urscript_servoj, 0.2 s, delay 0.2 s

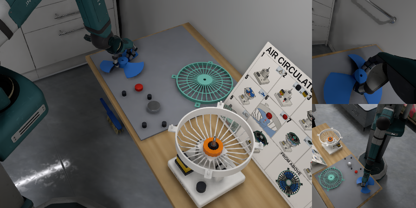R joints 4 63 107 -29 12, 603 -14 32, 6 12 -99, 97 -23 3, 51, tips 15 14 124, 21 80 125, 4 80 125. Torso joints 769. Base. Camera -249 -594 926, 59 30 -75, 45 -89 -1
servoj([0.0669, 1.0921, 1.8699, -0.5052, 0.2118])
rq_move(119)
set_thumb([0.015, 0.014, 0.124])
set_index([0.021, 0.080, 0.125])
set_middle([0.004, 0.080, 0.125])
set_torso([0.769])
set_base([0.000, 0.000, 0.0000])

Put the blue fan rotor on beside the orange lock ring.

servoj([0.0758, 1.1009, 1.8773, -0.5271, 0.3229])
set_index([0.021, 0.079, 0.125])
set_base([0.000, 0.000, -0.0004])
